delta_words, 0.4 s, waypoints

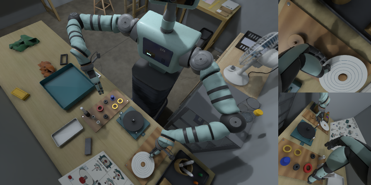R -202 626 375, 0 100 0, 47 0 -88, 81, tips 13 -10 103, 18 89 104, 3 90 105. L 106 816 16, -64 51 -58, -37 -86 -34, 2, tips 14 -35 100, 17 -49 103, 4 -50 103. Base. Camera 850, 4 88 47, 100 -5 0

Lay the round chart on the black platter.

R down 1 near 1 tipaway 0t500500500i500500500m500500500 L left 1 near 2 tipaway 0 open 20t499514505i501492503m500495502 B500500500
